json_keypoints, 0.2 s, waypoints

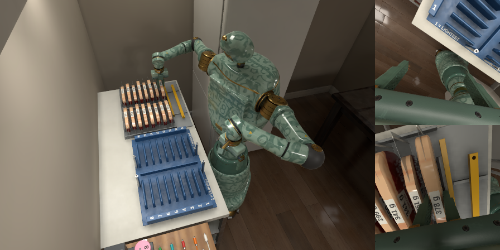R 216 -550 83, 0 0 -100, -94 34 0, 23. L 343 275 245, 0 0 -100, 0 -100 0, 110. Base. Camera 863 689 1131, -40 -56 -72, -82 58 0
{"right": {"points": [216.6, -549.6, 203.2, 236.3, -556.9, 83.2, 196.2, -542.3, 83.3]}, "left": {"points": [343.5, 275.3, 364.8, 343.4, 210.4, 244.8, 343.4, 340.4, 244.8]}, "base": [0.0, 0.0, 0.000]}

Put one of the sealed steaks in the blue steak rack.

{"right": {"points": [216.5, -549.7, 204.3, 233.8, -555.9, 84.2, 199.0, -543.3, 84.3]}, "base": [0.0, -0.1, 0.000]}
